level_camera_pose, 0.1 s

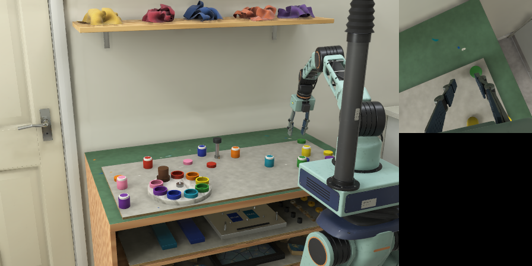R 461 670 2030, -5 97 23, 98 0 22, 54. Base. Camera 1607, 0 32 95, 100 0 0
R615667757495597523598500522054 B500500500

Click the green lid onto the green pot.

R622670763495597525598500518054
